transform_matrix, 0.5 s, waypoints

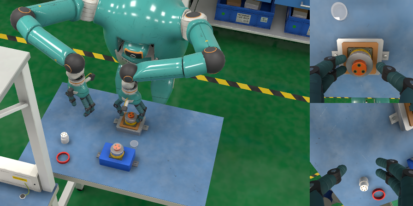R 507 -120 906, -1 1 -100, 40 92 0, 54, tips 0 -36 146, 12 35 147, -12 35 147. L 453 66 859, 0 1 -100, -5 -100 -1, 55, tips 0 36 145, 12 -35 147, -12 -36 147. Base. Camera 1608 408 2263, -66 -14 -74, -25 97 4
right matrix: -0.918 0.396 -0.008 0.507 0.395 0.918 0.006 -0.120 0.010 0.002 -1.000 0.906; gripper: 0.054; thumb: 0.000 -0.036 0.146; index: 0.012 0.035 0.147; middle: -0.012 0.035 0.147
left matrix: 0.999 -0.052 -0.001 0.453 -0.052 -0.999 0.013 0.066 -0.001 -0.013 -1.000 0.859; gripper: 0.055; thumb: 0.000 0.036 0.145; index: 0.012 -0.035 0.147; middle: -0.012 -0.036 0.147
base: 0.000 0.000 0.000

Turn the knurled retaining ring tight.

right matrix: -0.918 0.397 -0.009 0.507 0.397 0.918 0.004 -0.120 0.010 0.000 -1.000 0.907; thumb: 0.000 -0.037 0.146
left matrix: 0.499 0.867 -0.013 0.455 0.867 -0.499 0.010 0.067 0.002 -0.016 -1.000 0.859; index: 0.012 -0.036 0.147
